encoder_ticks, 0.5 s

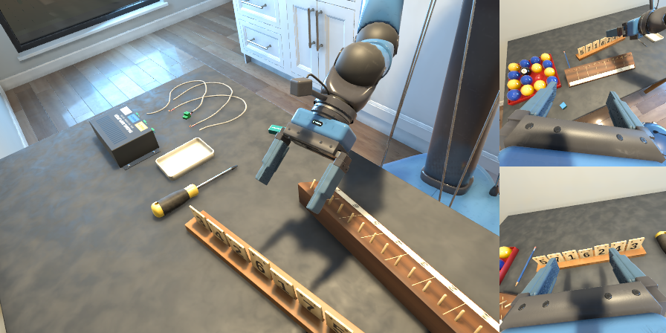R joints -25 37 80 -22 -63 -154, 763 24 149, 85 2 -53, 1 -100 -2, 94. L joints 38 25 128 53 -112 138, 526 353 247, 70 -38 -60, -59 -78 -19, 94. Torso joints 588. Camera 1041 308 565, -45 -60 -67, -71 69 -15
1760,2464,2954,1792,1335,291,94,2477,2327,3500,2645,771,3624,94,588

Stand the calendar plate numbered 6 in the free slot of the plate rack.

done
